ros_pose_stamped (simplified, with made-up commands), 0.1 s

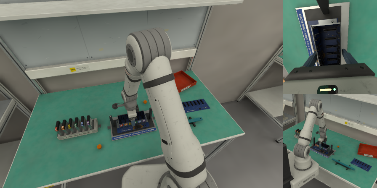R 467 184 53, -1 0 -100, 98 19 -1, 81. Base. Camera 4 146 775, 68 -4 -73, -5 -100 0
pose: {position: {x: 0.4669, y: 0.1836, z: 0.0526}, orientation: {x: -0.636, y: -0.771, z: 0.004, w: 0.003}}
gripper: {position: 0.0807}
base: {forward: 0.0000, left: 0.0000, turn_left: 0.000}

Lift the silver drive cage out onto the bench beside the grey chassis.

pose: {position: {x: 0.4667, y: 0.1836, z: 0.0530}, orientation: {x: -0.636, y: -0.771, z: 0.003, w: 0.002}}
gripper: {position: 0.0623}
